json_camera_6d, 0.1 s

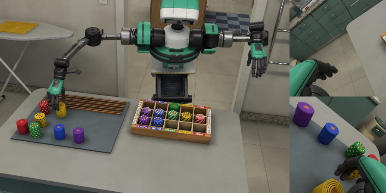R -461 42 1685, -2 83 55, -24 53 -81, 64, tips 15 7 124, 23 87 126, 6 86 125, -10 40 66, -22 39 60. L 559 -141 1621, -2 83 55, 0 -55 83, 96, tips 15 12 123, 21 -106 124, 4 -106 125, -13 -107 122, -28 -104 102. Base. Camera 1057, 2 -83 -55
{"right": {"position": [-0.461, 0.042, 1.685], "rotation": [0.969, 0.152, -0.193, -0.245, 0.533, -0.810], "gripper": 0.064, "thumb": [0.015, 0.007, 0.124], "index": [0.023, 0.087, 0.126], "middle": [0.006, 0.086, 0.125], "ring": [-0.010, 0.040, 0.066], "little": [-0.022, 0.039, 0.060]}, "left": {"position": [0.559, -0.141, 1.621], "rotation": [-1.000, -0.019, -0.012, 0.001, -0.553, 0.833], "gripper": 0.096, "thumb": [0.015, 0.012, 0.123], "index": [0.021, -0.106, 0.124], "middle": [0.004, -0.106, 0.125], "ring": [-0.013, -0.107, 0.122], "little": [-0.028, -0.104, 0.102]}, "base": [0.000, 0.000, 0.000]}

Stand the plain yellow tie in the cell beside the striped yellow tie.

{"right": {"position": [-0.460, 0.049, 1.690], "rotation": [0.969, 0.152, -0.194, -0.246, 0.533, -0.809], "gripper": 0.058, "thumb": [0.015, 0.011, 0.124], "index": [0.023, 0.083, 0.126], "middle": [0.006, 0.081, 0.125], "ring": [-0.010, 0.040, 0.066], "little": [-0.021, 0.039, 0.059]}, "left": {"position": [0.559, -0.141, 1.621], "rotation": [-1.000, -0.019, -0.012, 0.001, -0.553, 0.833], "gripper": 0.096, "thumb": [0.015, 0.012, 0.123], "index": [0.021, -0.106, 0.124], "middle": [0.004, -0.106, 0.125], "ring": [-0.013, -0.107, 0.122], "little": [-0.028, -0.104, 0.102]}, "base": [0.000, 0.000, 0.000]}
